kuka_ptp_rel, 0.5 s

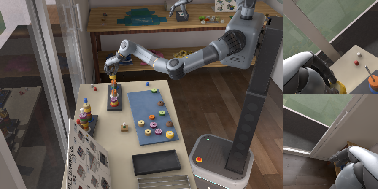R joints 50 92 -32 109 -98 71 -146, 539 -272 394, 0 0 -100, 100 0 0, 96, tips 17 -13 122, 29 106 123, 6 107 125, -18 107 121. L joints 49 49 -47 75 35 -67 62, 733 335 200, 2 0 -100, -90 -45 -1, 9, tips 17 -34 124, 25 -59 124, 6 -58 123, -13 -40 67. Torso joints 736. Base. Camera -119 1554 1121, 38 -71 -60, -89 -46 -1

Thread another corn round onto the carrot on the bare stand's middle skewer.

R: PTP_REL {A1 0.22, A2 -0.31, A3 -0.10, A4 -0.22, A5 -0.16, A6 0.23, A7 -0.05}
L: PTP_REL {A1 -2.07, A2 -3.97, A3 -1.96, A4 -6.07, A5 -3.30, A6 5.77, A7 1.07}
L: GRIP(17.4)
L: SET_thumb({thumb_x -0.4, thumb_y 2.2, thumb_z -0.3})
L: SET_index({index_x -0.1, index_y -2.3, index_z 1.7})
L: SET_middle({middle_x 0.0, middle_y -3.0, middle_z 2.5})
